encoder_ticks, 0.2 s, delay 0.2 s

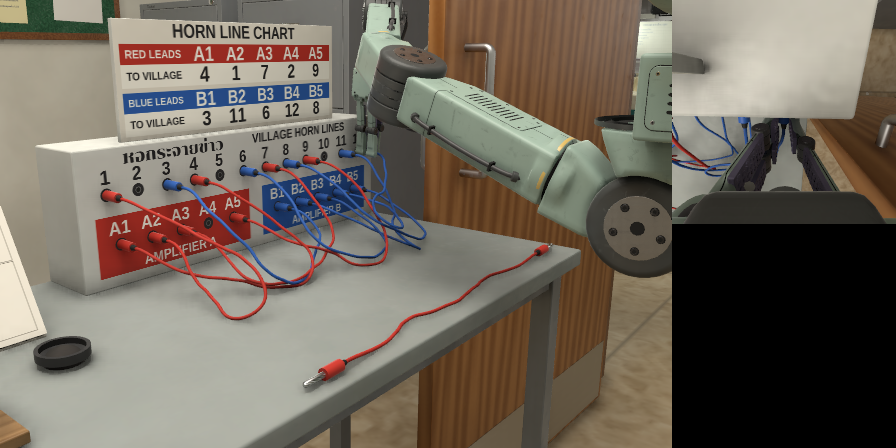R joints -3 111 84 53 -99 -104 -53, 814 -274 146, 10 1 -100, 0 -100 -1, 12. Torso joints 548. Base. Camera 31 766 324, 62 -74 -25, -77 -64 -1
2018,3306,2998,2656,927,862,1445,12,548,0,0,2048

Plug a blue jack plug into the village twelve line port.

1999,3318,3010,2693,912,888,1433,22,547,0,0,2048
